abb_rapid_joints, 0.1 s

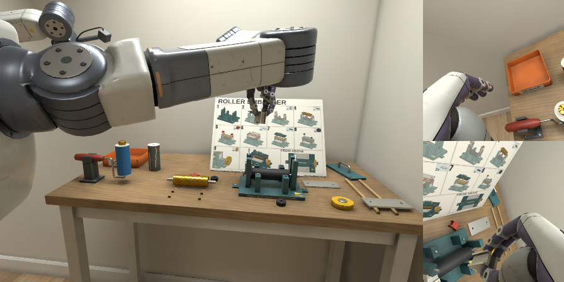R joints 136 77 -124 88 63 -109 68, 434 -621 240, -31 2 -95, 25 -96 -10, 16, tips 15 30 124, 24 60 126, 6 62 125, -11 42 56, -22 42 51. L joints 105 5 -81 94 -111 98 -94, 512 -97 276, 0 0 -100, -100 0 0, 96, tips 15 12 123, 21 -106 124, 4 -106 125, -13 -107 122, -28 -104 102. Torso joints 620. Base. Camera -299 -344 335, 96 -16 -24, -16 -99 1
T_ROB_R: MoveAbsJ [135.6,77.3,-124.3,87.6,63.4,-109.3,67.5], vmax, fine, tool0;
T_ROB_R: g_MoveTo 15.5;
T_ROB_R: Set_thumb [14.7,30.5,124.0];
T_ROB_R: Set_index [24.2,60.4,125.8];
T_ROB_R: Set_middle [6.2,61.7,125.0];
T_ROB_R: Set_ring [-10.5,42.3,55.9];
T_ROB_R: Set_little [-22.0,41.9,50.6];
T_ROB_L: MoveAbsJ [105.5,4.7,-80.7,93.8,-111.1,98.3,-94.2], vmax, fine, tool0;
T_ROB_L: g_MoveTo 96.0;
T_ROB_L: Set_thumb [15.0,12.0,123.1];
T_ROB_L: Set_index [21.1,-105.6,124.2];
T_ROB_L: Set_middle [4.0,-106.2,125.3];
T_ROB_L: Set_ring [-12.6,-106.9,121.5];
T_ROB_L: Set_little [-28.2,-104.4,102.2];
Set_torso [620.0];
Set_base [0.0,0.0,0.0];

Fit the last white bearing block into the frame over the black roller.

T_ROB_R: MoveAbsJ [133.0,77.3,-124.4,76.7,62.3,-112.6,70.6], vmax, fine, tool0;
T_ROB_R: g_MoveTo 0.9;
T_ROB_R: Set_thumb [17.6,51.8,116.5];
T_ROB_R: Set_index [21.8,47.8,120.9];
T_ROB_R: Set_middle [5.5,52.4,121.1];
T_ROB_R: Set_ring [-10.7,42.5,55.6];
T_ROB_R: Set_little [-21.5,41.4,51.4];
